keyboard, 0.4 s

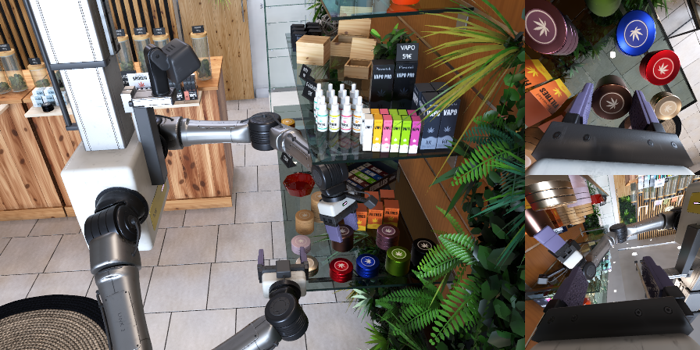R -2 755 772, -2 0 100, -100 0 -2, 86. L 166 804 910, 20 95 -22, -72 0 -69, 57. Camera 869, -4 56 83, 100 6 0

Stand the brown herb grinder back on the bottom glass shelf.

L> d12 f13 s2 i1 e2 j1 x10
